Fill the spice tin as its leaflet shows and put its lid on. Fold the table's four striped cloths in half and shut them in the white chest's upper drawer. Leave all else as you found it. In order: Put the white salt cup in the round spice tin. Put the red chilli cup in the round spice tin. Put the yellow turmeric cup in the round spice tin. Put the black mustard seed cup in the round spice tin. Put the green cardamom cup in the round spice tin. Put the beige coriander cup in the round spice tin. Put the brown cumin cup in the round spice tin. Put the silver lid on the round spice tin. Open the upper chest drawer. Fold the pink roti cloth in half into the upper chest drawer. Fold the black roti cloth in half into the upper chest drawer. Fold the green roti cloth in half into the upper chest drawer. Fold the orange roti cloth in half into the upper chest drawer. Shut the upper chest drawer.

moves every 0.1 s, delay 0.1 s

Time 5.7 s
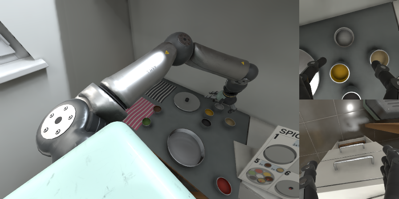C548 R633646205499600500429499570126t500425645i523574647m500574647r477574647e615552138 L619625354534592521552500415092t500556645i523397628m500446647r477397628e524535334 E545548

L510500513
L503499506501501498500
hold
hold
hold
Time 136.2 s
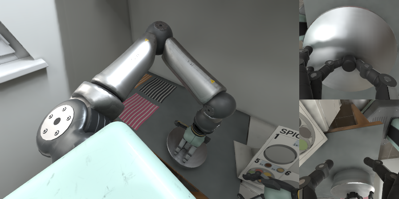C548 R593630251478595521432500427061t500459645i523604628m500537647r477602629e629537168 L550631294499600500562501579021t500520644i523422645m500482646r477419644e508529345 E545548

L499502500
hold
L499500500
hold
hold
hold
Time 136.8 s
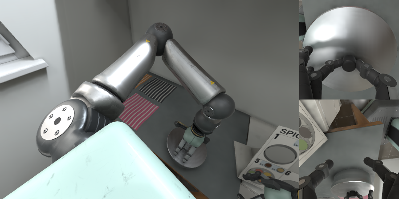C548 R593630251478595521432500427061t500459645i523604628m500537647r477602629e629537168 L551632294500600500562500579021t500520644i523422645m500482646r477419644e509530345 E545548

L498500499
hold
L499501500
L499501500
L499501500
L498501500
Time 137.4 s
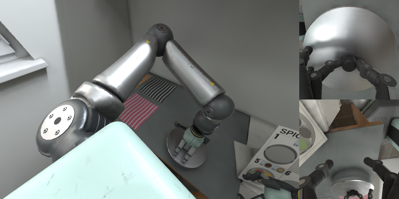C548 R593630251478595521432500427061t500459645i523604628m500537647r477602629e629537168 L551633294500600500562500579021t500520644i523422645m500482646r477419644e509530345 E545548

L498502500
L499502500
L499501500
L499502500
L498503500
L498504500
hold
L498504500
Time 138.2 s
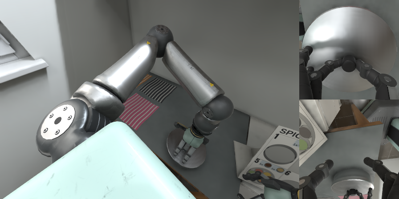C548 R593630251478595521432500427061t500459645i523604628m500537647r477602629e629538169 L551634294500600500562500579020t500519643i523422645m500481645r477419644e509531346 E545548

hold
hold
L498505500
L498506500
L498507500
L498508501
L498509501
L498511501
L497511500
L497512500
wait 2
L496510501
L496509501
L496507501
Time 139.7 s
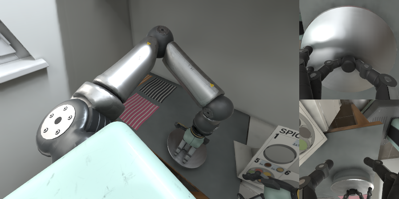C548 R593630251478595521432500427061t500459645i523604628m500537647r477602629e630538169 L551634294500600500562500579020t500519643i523422645m500481645r477419644e509532346 E545548

L496504501
L497502501
L497500501
L497498501
L497496500
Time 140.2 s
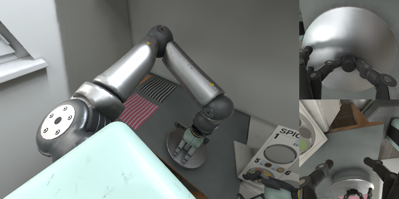C548 R593630251478595521432500427061t500459645i523604628m500537647r477602629e629537169 L551634294499600500562501579021t500519643i523422645m500481645r477419644e509531346 E545548

L498495499
L499495499
hold
hold
hold
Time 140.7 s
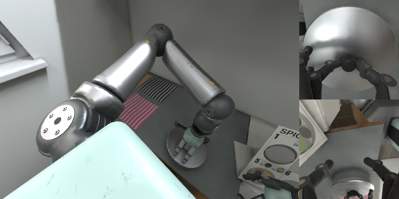C548 R593630251478595521432500427061t500459645i523604628m500537647r477602629e629537168 L551632294500600500562500579021t500519643i523422645m500481646r477419644e509530345 E545548

L499498500
L499497500
L499495500
L498494500e499494499
L499495500
hold
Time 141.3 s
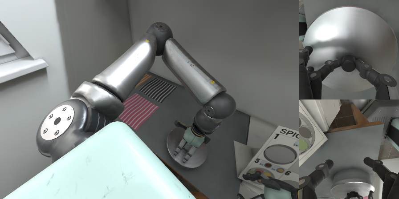C548 R593630251478595521432500427061t500459645i523604628m500537647r477602629e629538168 L550631294500600500562500579021t500519643i523422645m500481646r477419644e508529345 E545548

L499500500
L499501500
L498502500
L498502500
L499502500
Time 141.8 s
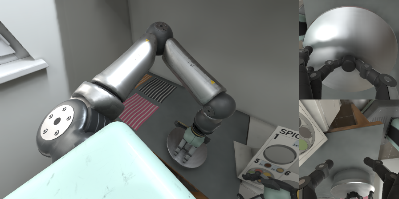C548 R593630251478595521432500427061t500459645i523604628m500537647r477602629e629538168 L551632294500600500562500579021t500519643i523422645m500481646r477419644e509529345 E545548

L499503500
L498503500
L498502500
L499501500
L499501500
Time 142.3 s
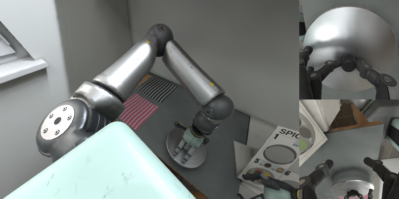C548 R593630251478595521432500427061t500459645i523604628m500537647r477602629e629538168 L551634294500600500562500579021t500519643i523422645m500481646r477419644e509531345 E545548

hold
hold
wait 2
L499500500
L499501500
L498501499
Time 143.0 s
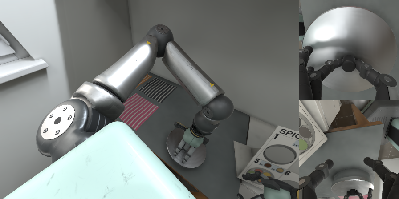C548 R593630251478595521432500427061t500459645i523604628m500537647r477602629e629538168 L551634294499600500562501579021t500519643i523422645m500481646r477419644e509531345 E545548

hold
L499500500
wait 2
L498501500
L498503500
L499505500
L499507500
L498510500
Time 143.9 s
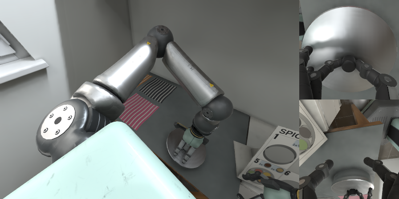C548 R593630251478595521432500427061t500459645i523604628m500537647r477602629e630538169 L551635294500600500562500579020t500519643i523422645m500481645r477419644e510532346 E545548

L498512500
L497514500
L497515501
L497516501
hold
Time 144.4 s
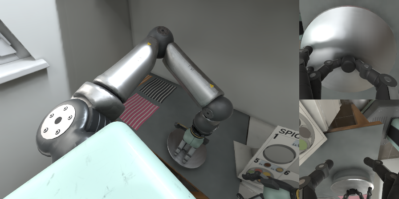C548 R594630251478595521432500427061t500459645i523604628m500537647r477602629e630538170 L552635295501600500562499579020t500518642i523422645m500480644r477419644e510532346 E545548

hold
L496514500
L496512500
L496509500
L496505500
L496502501
L497500501
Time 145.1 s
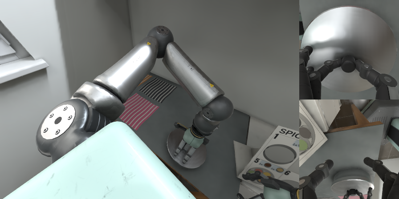C548 R593630251478595521432500427061t500459645i523604628m500537647r477602629e629538169 L551634294500600500562500579021t500519643i523422645m500481645r477419644e509532346 E545548

L497499500
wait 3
Lt500486495m500522491
Lt500499500m500501500
Lt500501500m500499500
hold
